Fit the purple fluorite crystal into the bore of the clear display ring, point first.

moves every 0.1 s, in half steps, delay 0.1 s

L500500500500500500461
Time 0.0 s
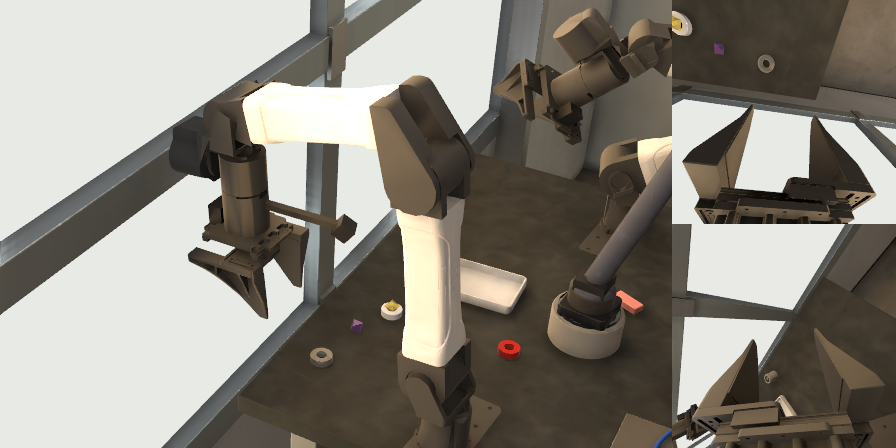C533 R577696654435565540576556533075 L490713533502600500445501417075

L504502505504508500500
L511504511510520503500
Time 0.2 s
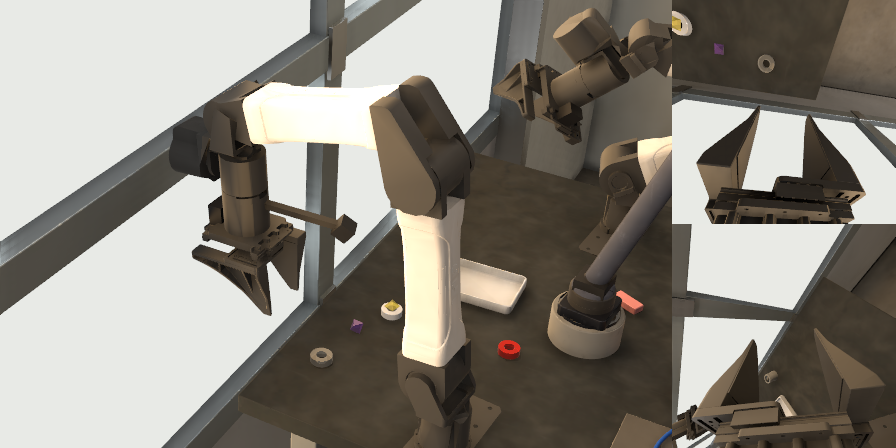C533 R577696654435565540576556533075 L490713533502600500445501417048

L518508517515532505500
L525510520517540506500
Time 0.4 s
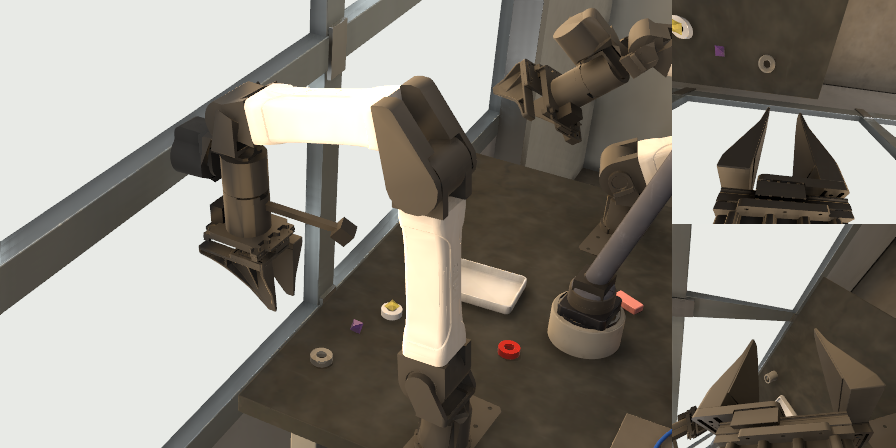C533 R577696654435565540576556533075 L491714534501600503441503420036

L529510523519544505500
L529512523519544505500
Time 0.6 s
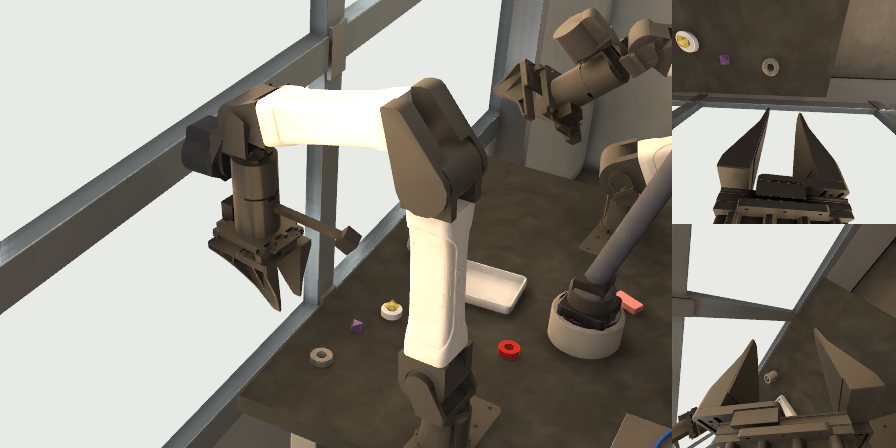C533 R577696654435565540576556533075 L493715536500600508431506428036

L529512523519544505500
L529514523519544505500
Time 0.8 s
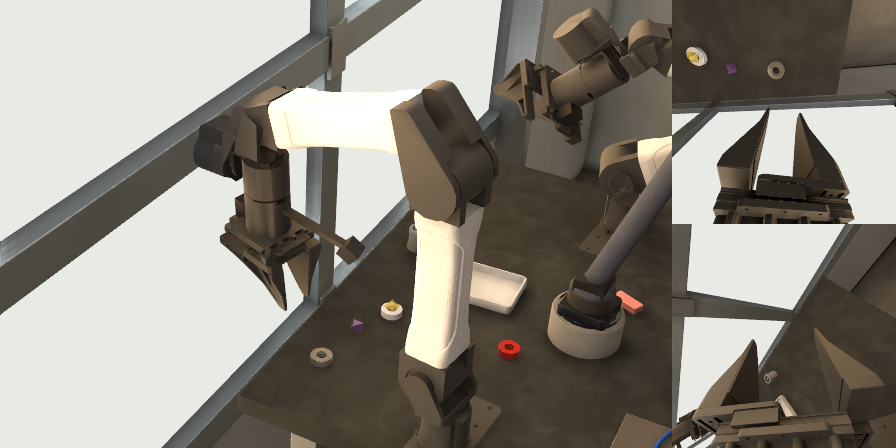C533 R577696654435565540576556533075 L495716538500599513422508437036

L531514522519546505500
L531514524519546505500
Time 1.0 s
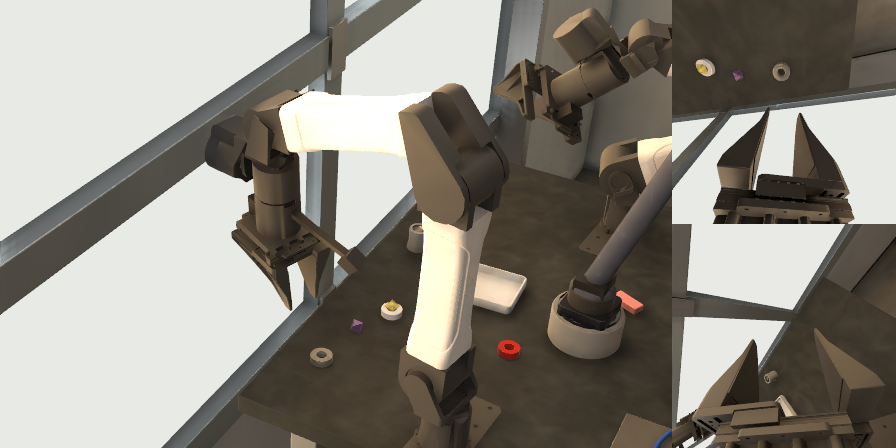C533 R577696654435565540576556533075 L497717540500598518415510448036

L531514524519546505500
L531514524517544506500
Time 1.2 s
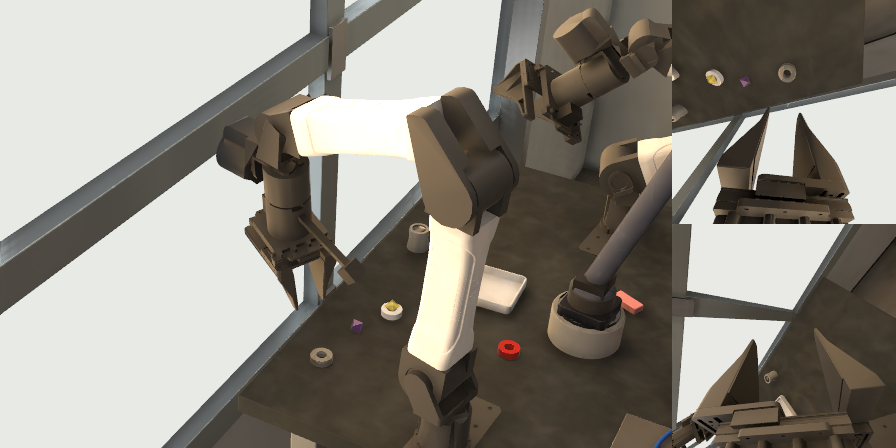C533 R577696654435565540576556533075 L499718542502597523409511461036

L533514523517544506500
L532514521519544505500
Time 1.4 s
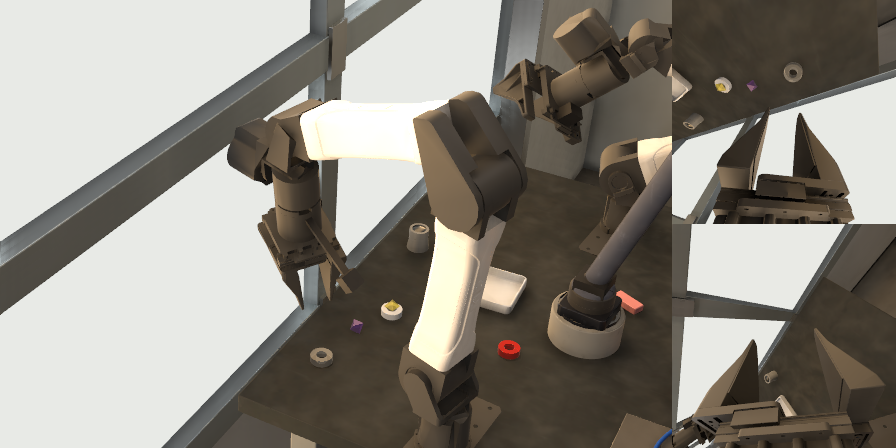C533 R577696654435565540576556533075 L502719544503596527404511473036

L532516521519546505500
L532518521519546505500
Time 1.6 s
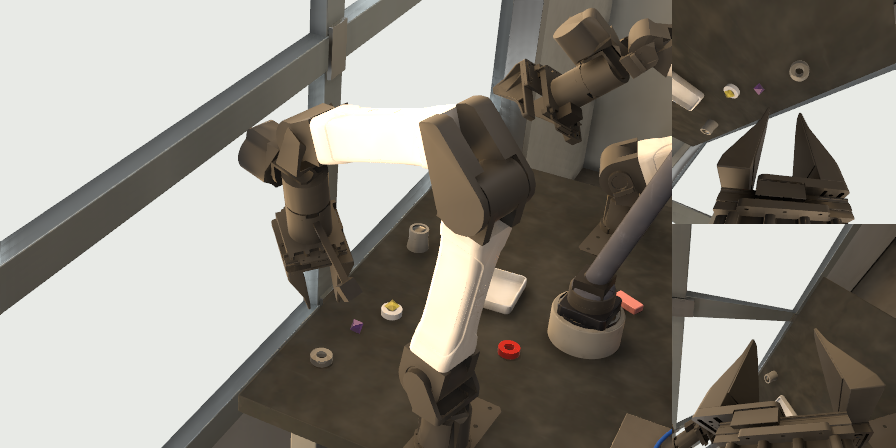C533 R577696654435565540576556533075 L504720545506595532402511486036

L531518522519544505500
L530518520519544505500
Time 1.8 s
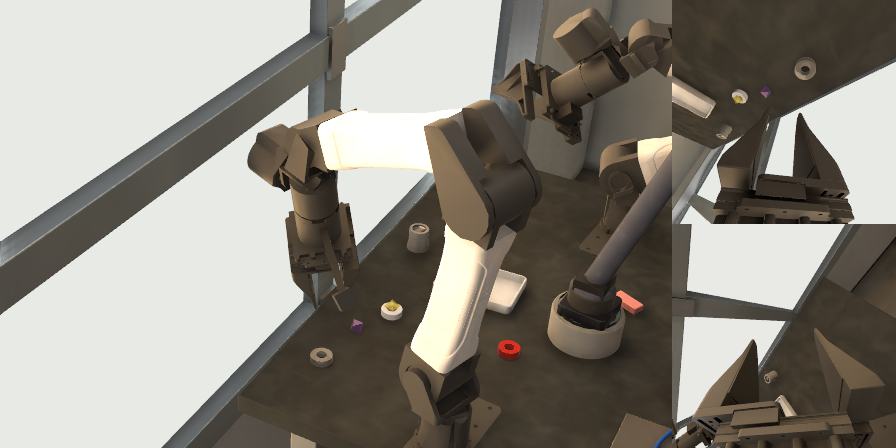C533 R577696654435565540576556533075 L507722547509593536400509499036

L528516521519544505500
L530516520519546505500
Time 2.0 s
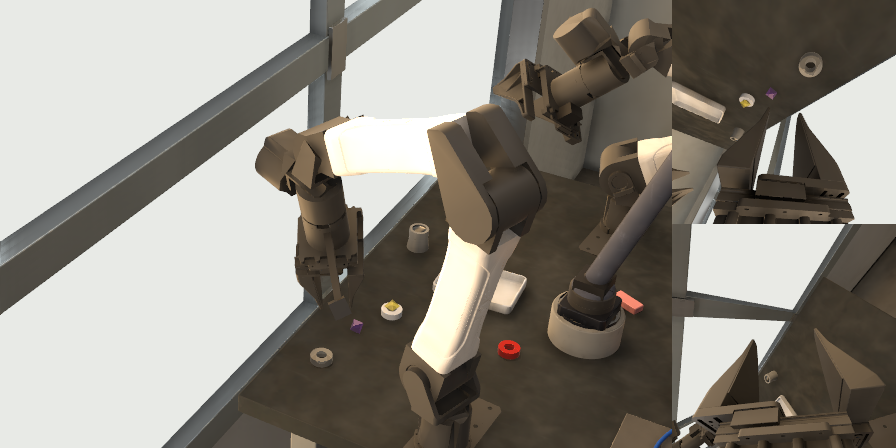C533 R577696654435565540576556533075 L509723549512591539401508512036

L530518520519546505500
L529522518519546505500
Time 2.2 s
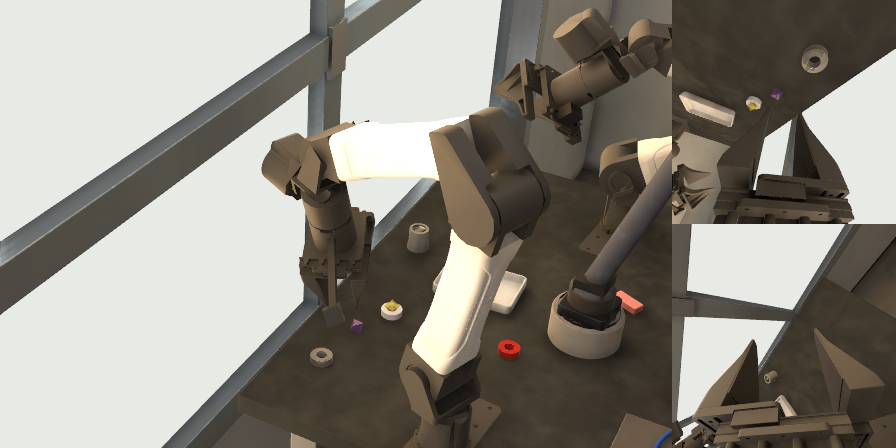C533 R577696654435565540576556533075 L511725550516589542403505525036

L526524517519544505500
L526524515519544503500
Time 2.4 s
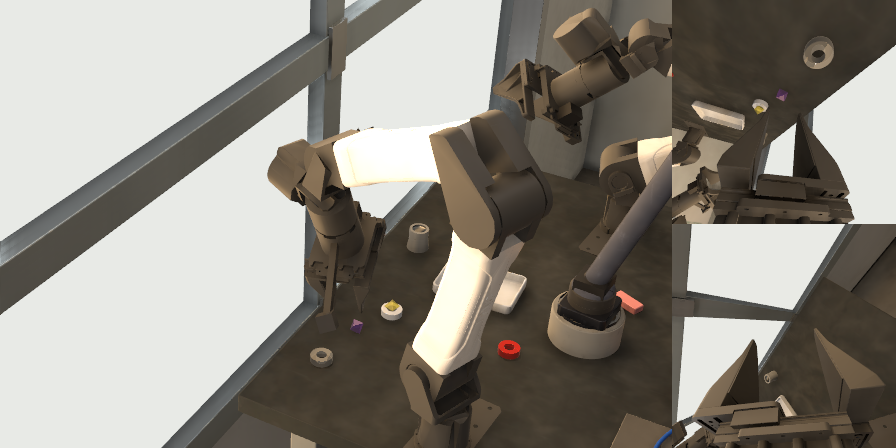C533 R577696654435565540576556533075 L513726552520587544407502537036

L522522513516540502500
L518522508513534501500
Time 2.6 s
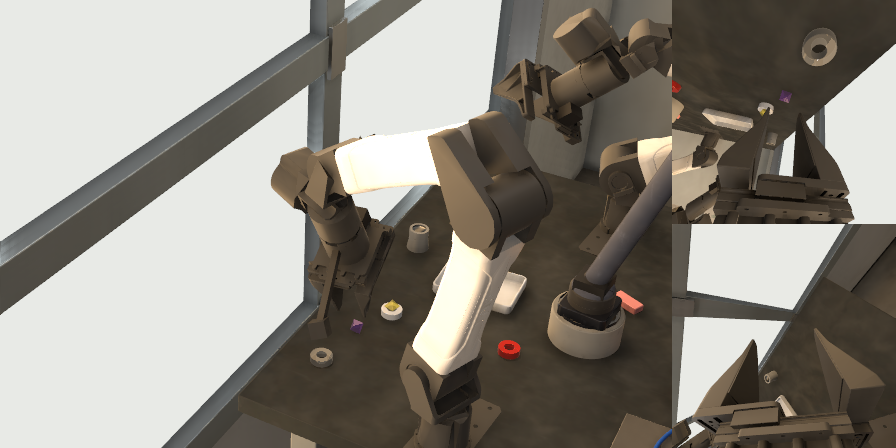C533 R577696654435565540576556533075 L515728553524585546413499549036

L512520504508524499500
L509516501
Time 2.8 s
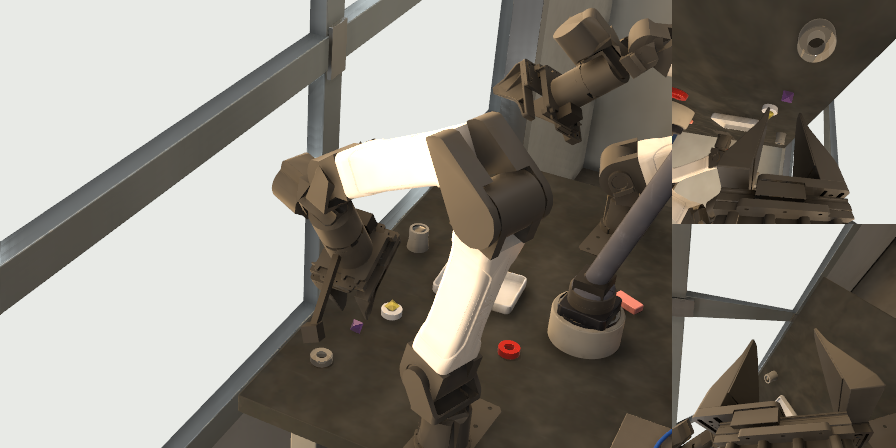C533 R577696654435565540576556533075 L516730554528584547417496556036

hold
hold
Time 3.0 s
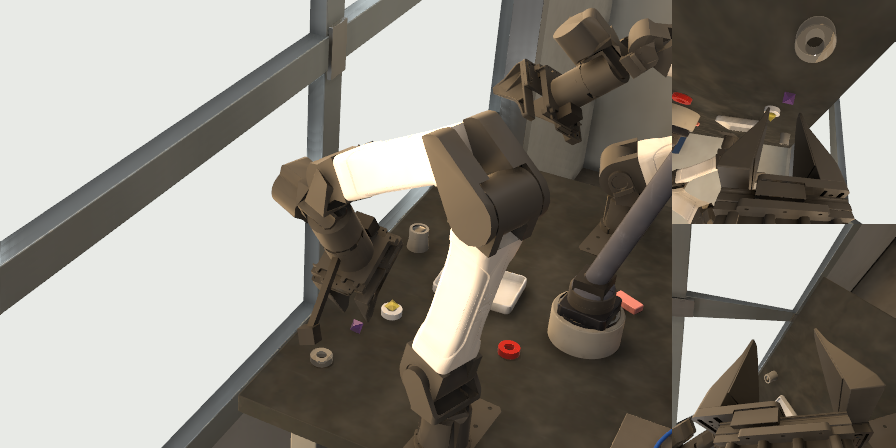C533 R577696654435565540576556533075 L516730554529583547419495559036

L504508498
L505516502499500498500
L504524505498500501500
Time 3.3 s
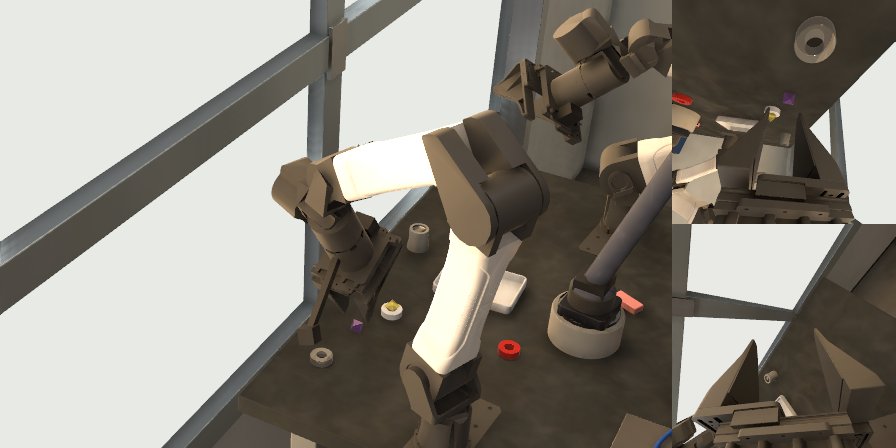C533 R577696654435565540576556533075 L516731554529583547419495559036

L501530508
L500530506
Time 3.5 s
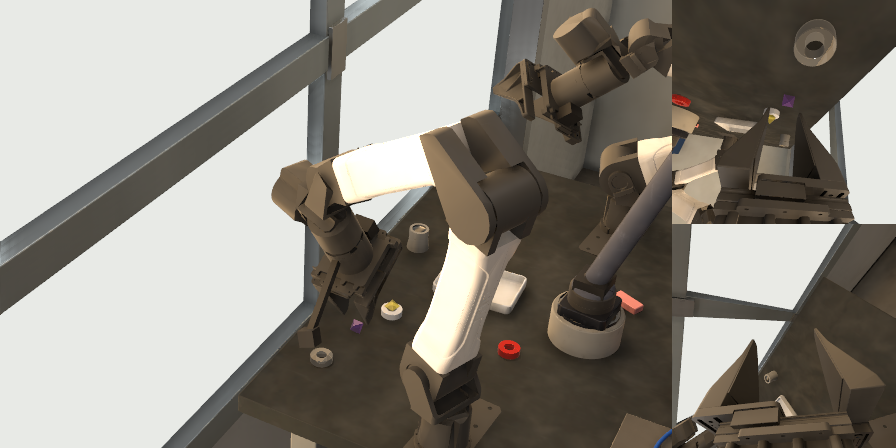C533 R577696654435565540576556533075 L516732554529583547419495559036

L502532504498502501500
L503532501
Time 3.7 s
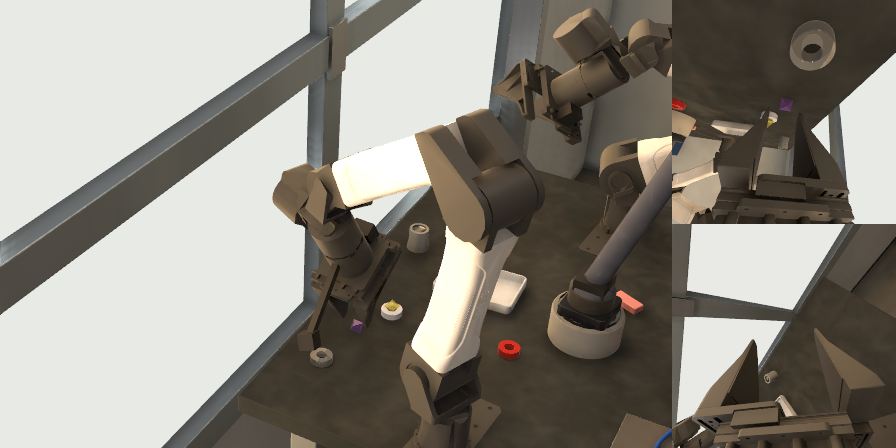C533 R577696654435565540576556533075 L516734555529584547419495559036

L504528500
L502524499
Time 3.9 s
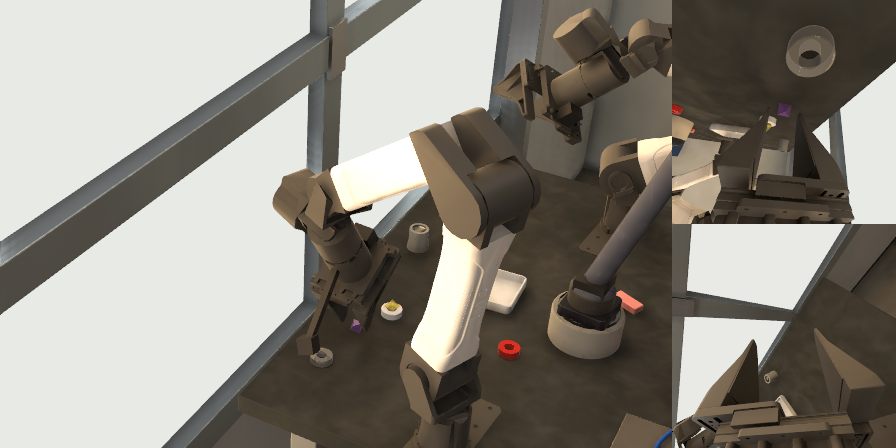C533 R577696654435565540576556533075 L516736556529584547420495560036

hold
hold
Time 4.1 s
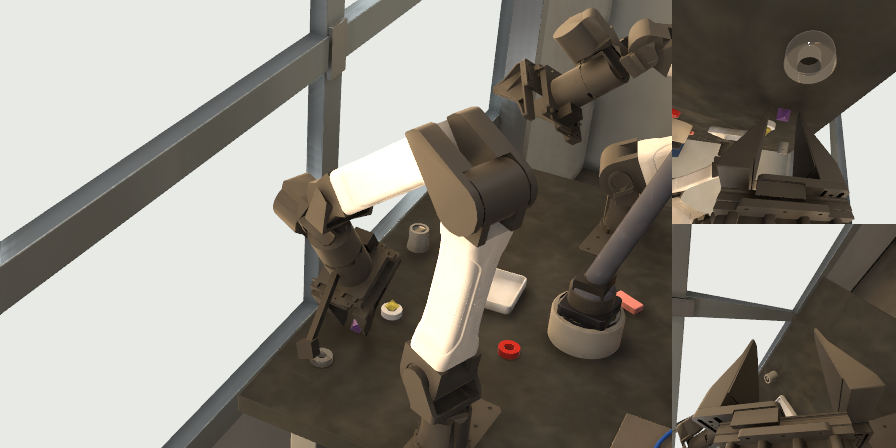C533 R577696654435565540576556533075 L516738556529584547420495560036

L503512497498500501496
hold
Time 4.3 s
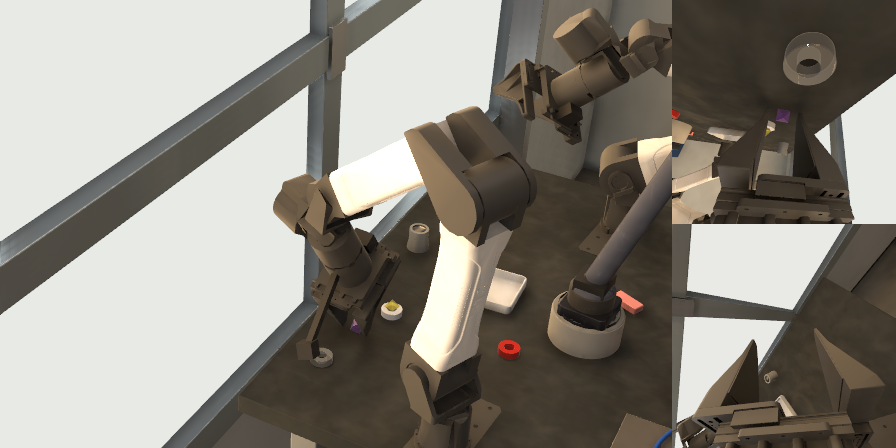C533 R577696654435565540576556533075 L516738556529584547420495560036

L504512494496500500496
hold
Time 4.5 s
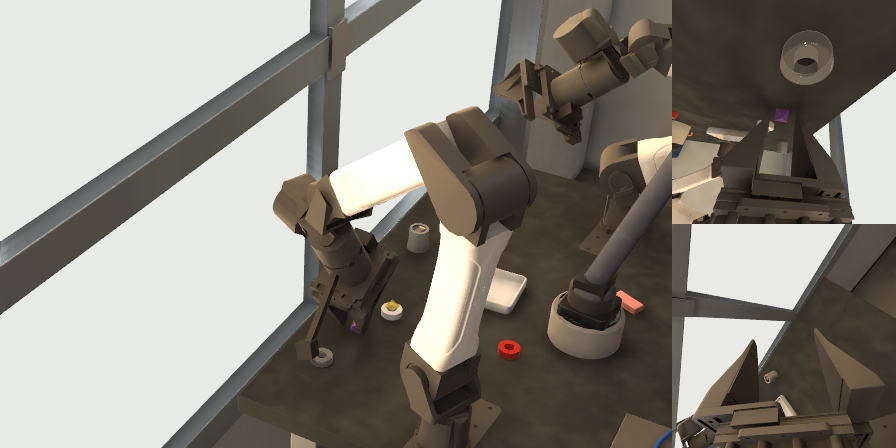C533 R577696654435565540576556533075 L516738556528583547420494560032

L507512491495500498496
hold
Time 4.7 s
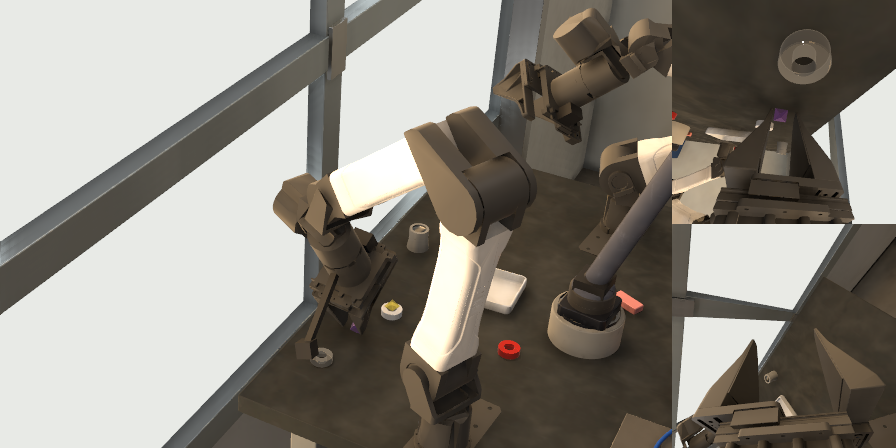C533 R577696654435565540576556533075 L516738557528583547420493560028

L507512491495500498496
hold
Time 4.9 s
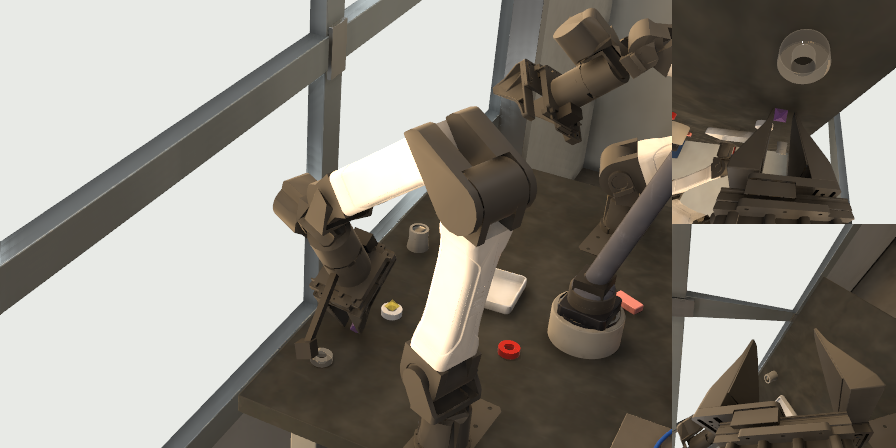C533 R577696654435565540576556533075 L516738557528583548420493560024

L507512491495500498496
hold
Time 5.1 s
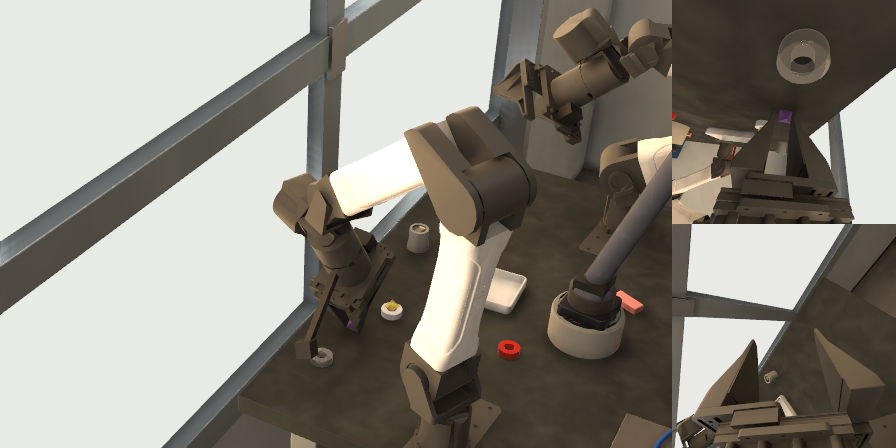C533 R577696654435565540576556533075 L516738557528583548420493560020

L507512491495500498496
hold
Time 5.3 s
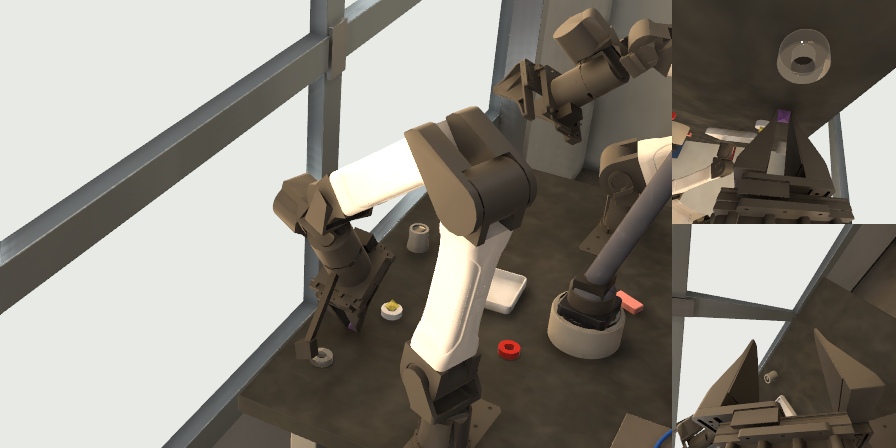C533 R577696654435565540576556533075 L516738557528583548420493560016

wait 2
L503498492489498505496
L500486494480498510500
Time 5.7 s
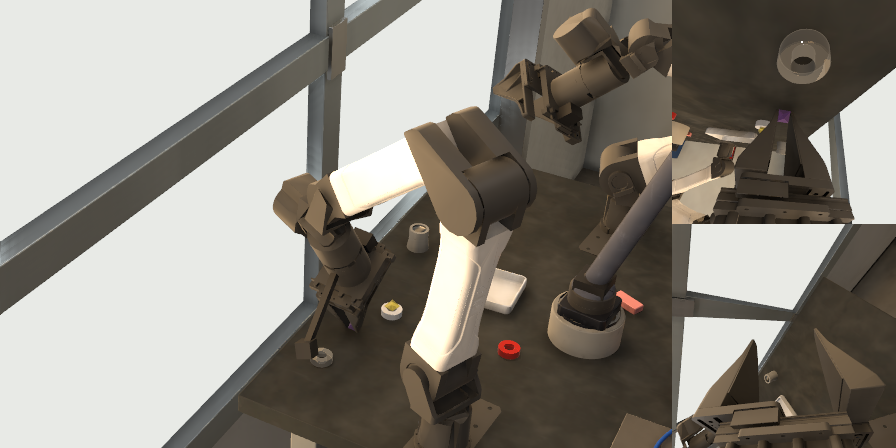C533 R577696654435565540576556533075 L516738557528583548420493560015

L496474491470498516500
L489462489468498522500
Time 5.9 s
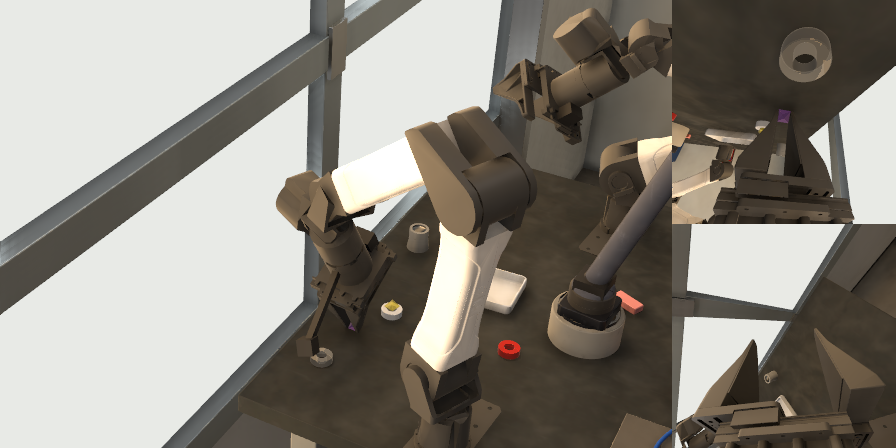C533 R577696654435565540576556533075 L516738556526586544420494560015

L482456488467498526500
L480458482466498527500
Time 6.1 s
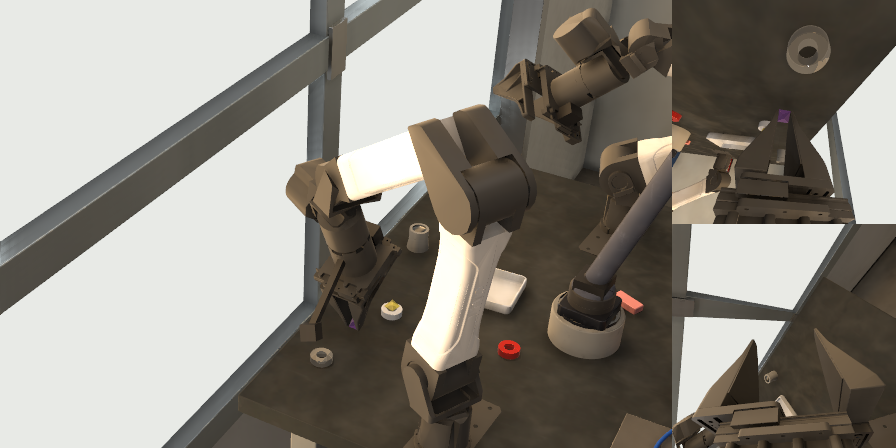C533 R577696654435565540576556533075 L516735555521591535420496560015

L479464474463498526500
L478470468463498526500
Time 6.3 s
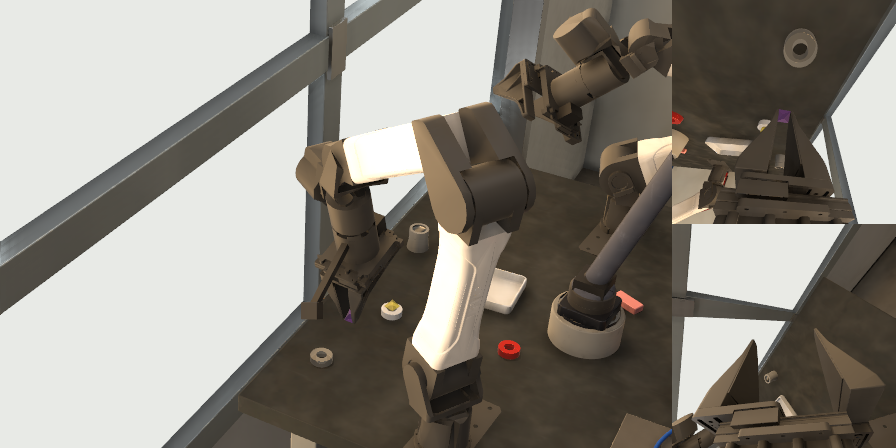C533 R577696654435565540576556533075 L514731553514595526420495560015

L475474465463498526500
L473480461463498526500
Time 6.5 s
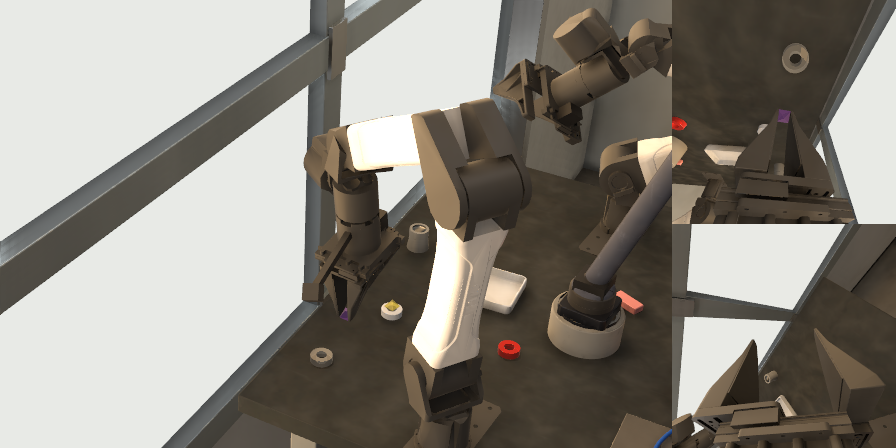C533 R577696654435565540576556533075 L512729550507599515420496560015

L472486462463498526500
L472496462463498526500
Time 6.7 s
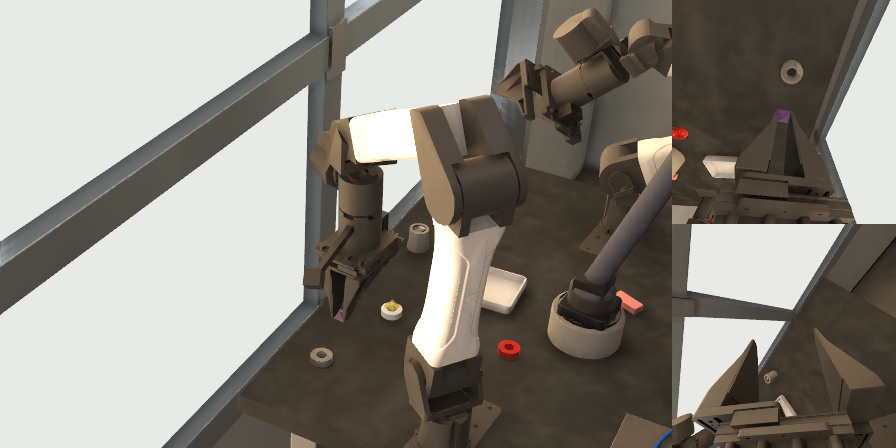C533 R577696654435565540576556533075 L510727547500600504420497560015

L475506460463500526500
L480514463463500526500
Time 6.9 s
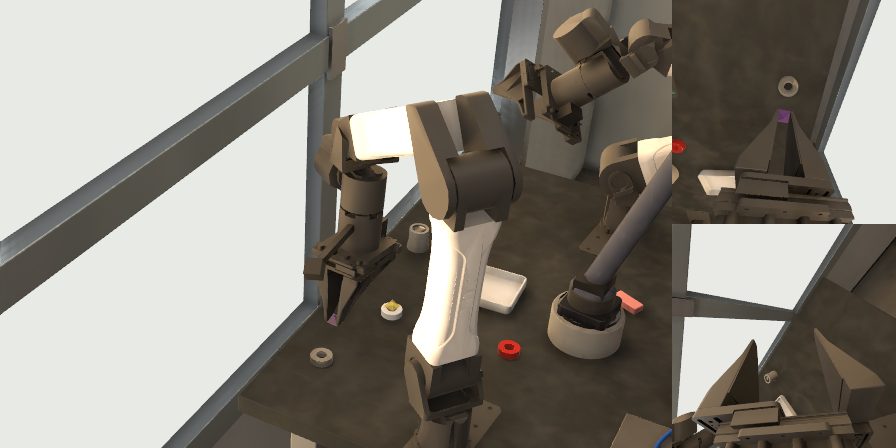C533 R577696654435565540576556533075 L508727543493599493420499560015

L485518469466500522500
L491518473469500519500
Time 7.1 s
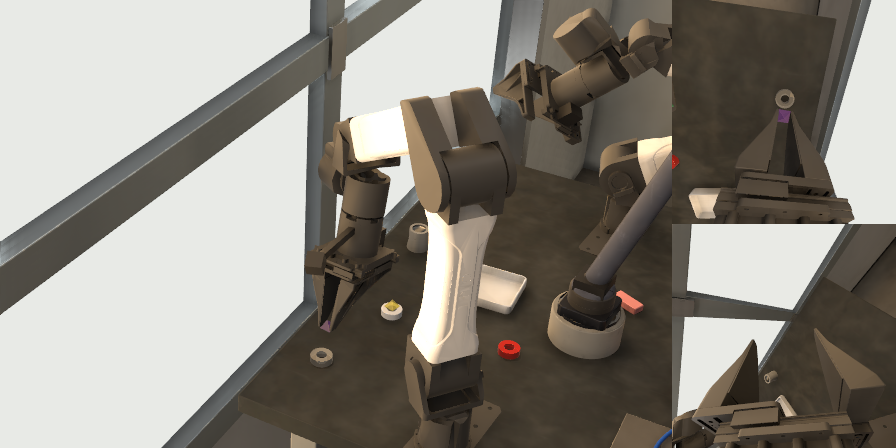C533 R577696654435565540576556533075 L506728540485597483420499560015

L494514481
L497508488488500507500
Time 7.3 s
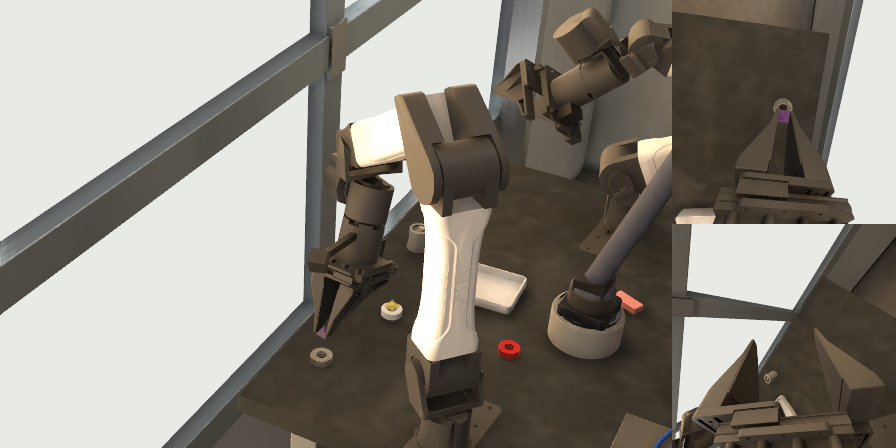C533 R577696654435565540576556533075 L505729538480595475420499560015

hold
hold
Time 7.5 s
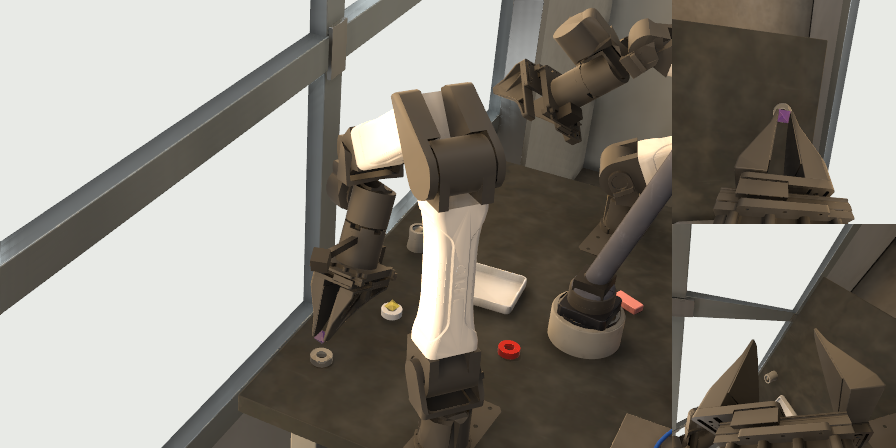C533 R577696654435565540576556533075 L505730537478593471420499559015

L501514497
L502526499498500501500
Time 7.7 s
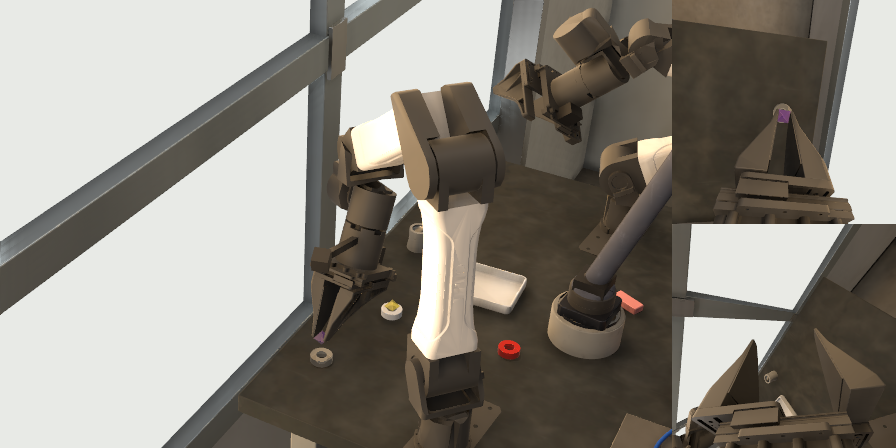C533 R577696654435565540576556533075 L505730537478593471420499559015

L502532499
L502534499
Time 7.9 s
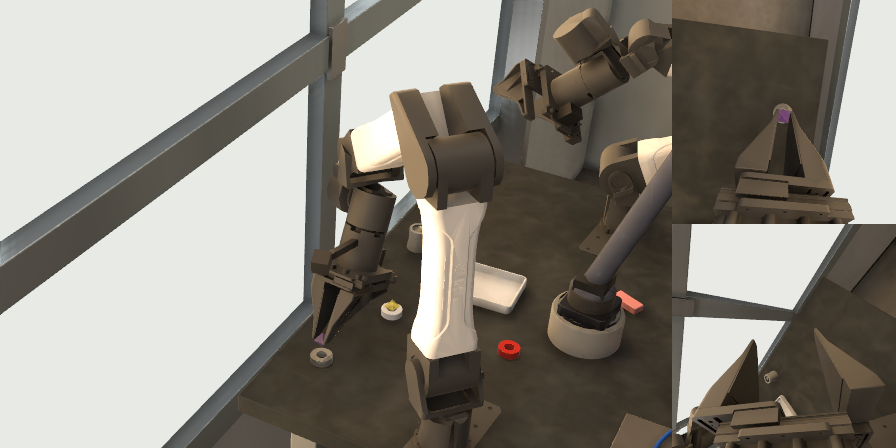C533 R577696654435565540576556533075 L505732538478593471420500559015

L502534499
L503534497
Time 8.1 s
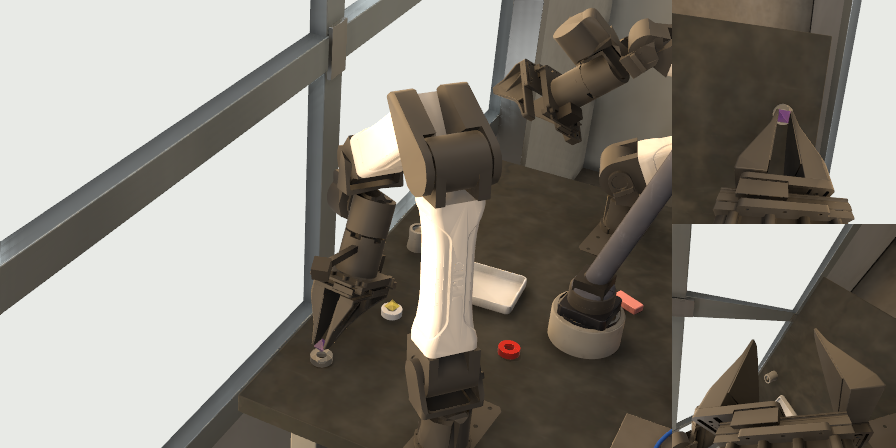C533 R577696654435565540576556533075 L505734538478593471420499559015

L503530497
L503524497
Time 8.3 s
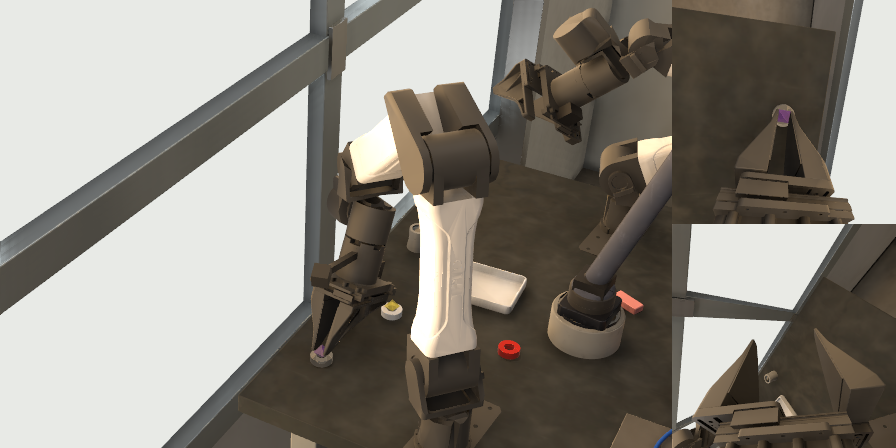C533 R577696654435565540576556533075 L505737538478593471420499559015

L503524497
hold
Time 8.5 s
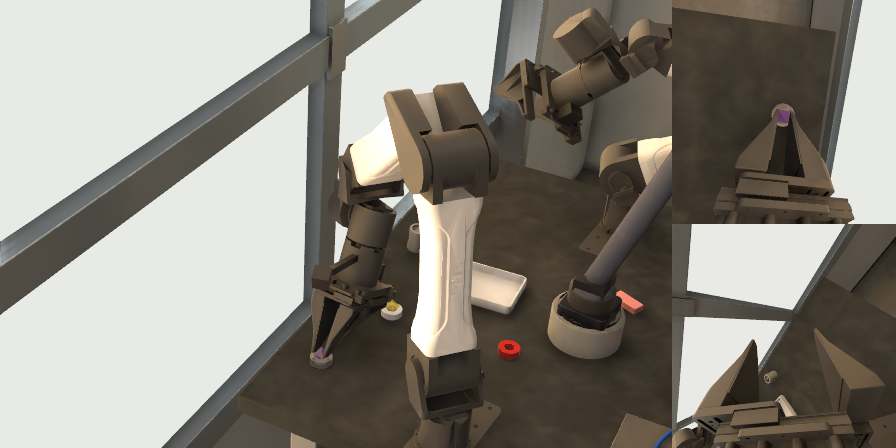C533 R577696654435565540576556533075 L505737538477593471420498560015

hold
hold
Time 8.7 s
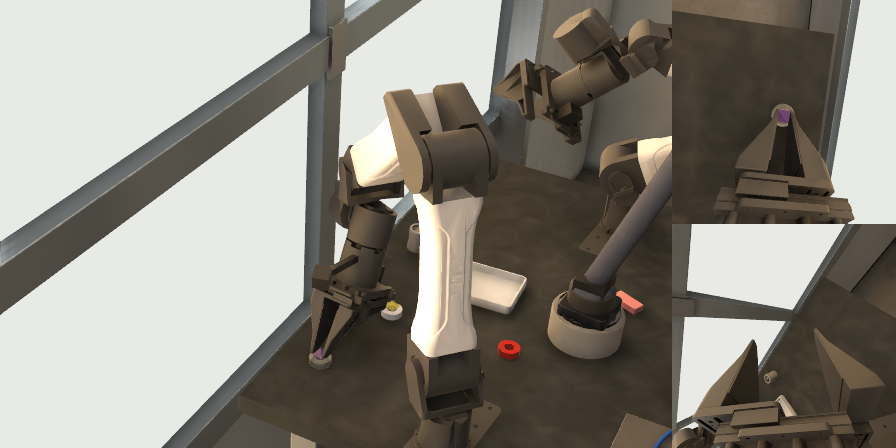C533 R577696654435565540576556533075 L504737537476592470420498560015

L503508503502500499500
L500496504503500501525
L500494504
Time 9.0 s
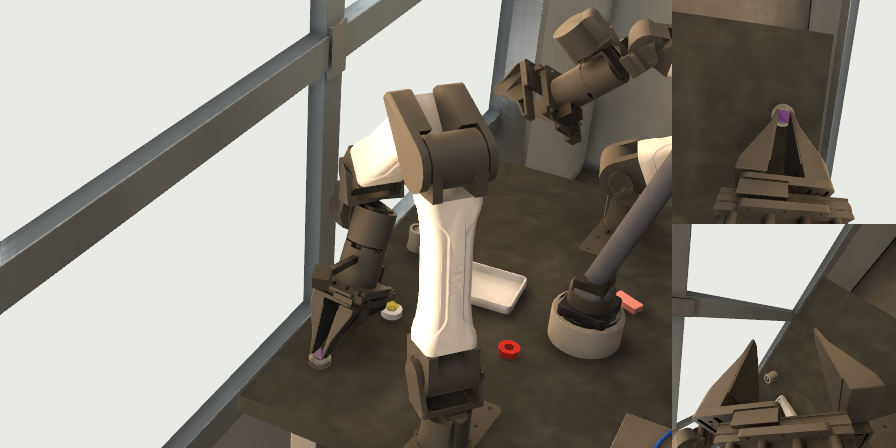C533 R577696654435565540576556533075 L504737537475592470420498560015

hold
hold
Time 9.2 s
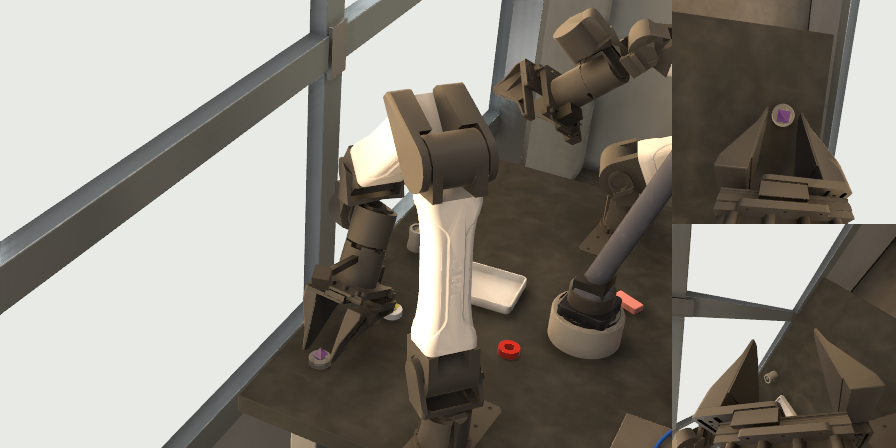C533 R577696654435565540576556533075 L504737537475592470420498560040

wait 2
L500484504509500496500
L502470504513500490500
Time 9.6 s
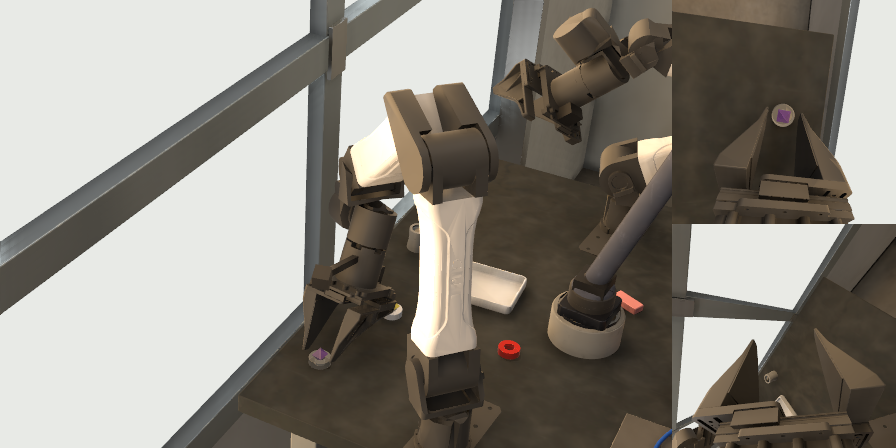C533 R577696654435565540576556533075 L504737537475592470420498560040

L503454503521500483500
L503444503528500478500
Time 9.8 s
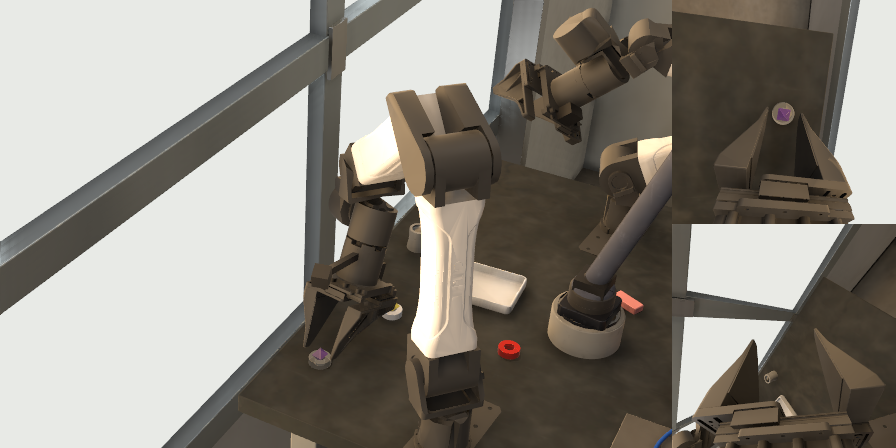C533 R577696654435565540576556533075 L505735537477593473420498560040

L507438501535500475500
L513436499540500471500
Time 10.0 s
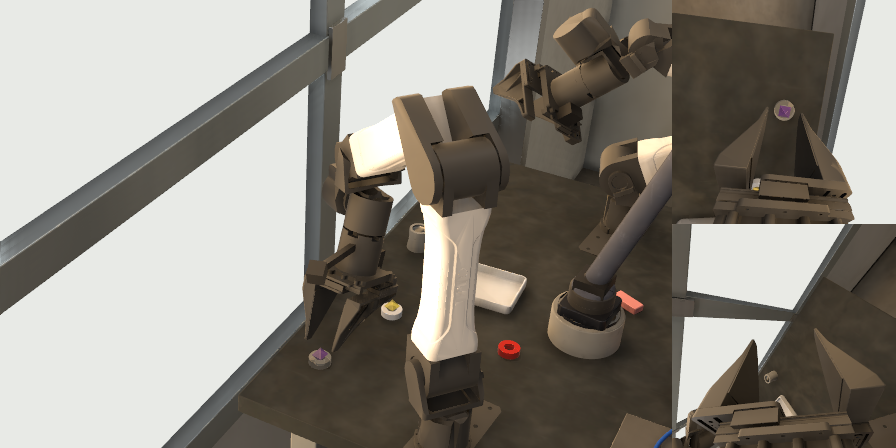C533 R577696654435565540576556533075 L505731537483596479420499560040

L519438492542500470500
L526442485541500468500
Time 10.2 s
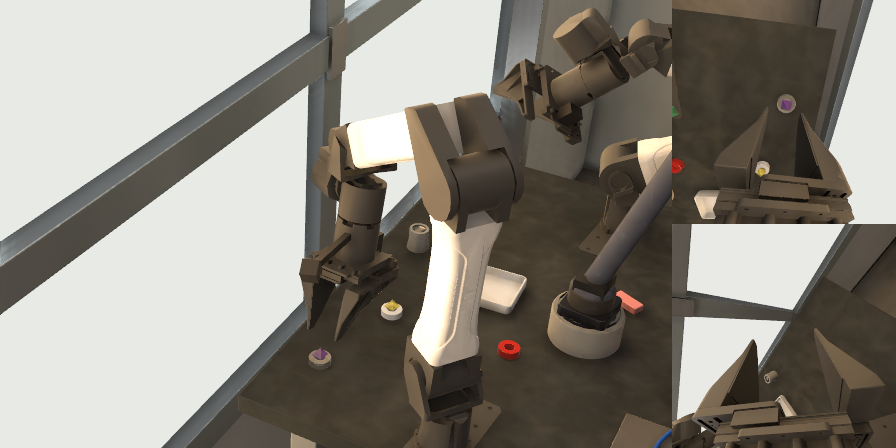C533 R577696654435565540576556533075 L506726537490599489420499560040

L535452475539500469500
L541460468537500468500
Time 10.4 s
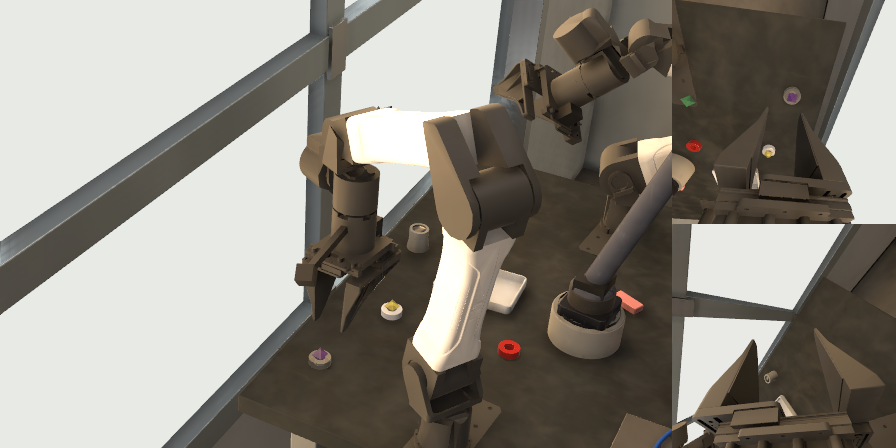C533 R577696654435565540576556533075 L507721536500600501420499559040

L541468468537500470500
L538476472534500473500
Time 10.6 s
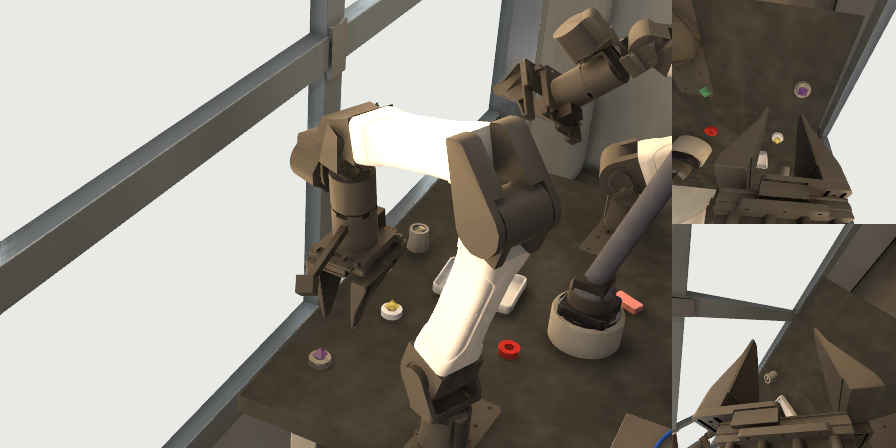C533 R577696654435565540576556533075 L511718533509599512419500559040

L528488480525500481500
hold
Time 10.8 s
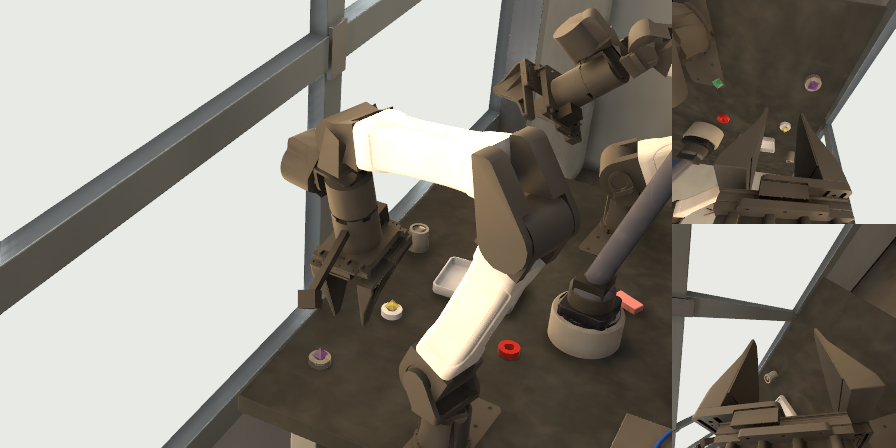C533 R577696654435565540576556533075 L513715531516596523419500559040

hold
hold
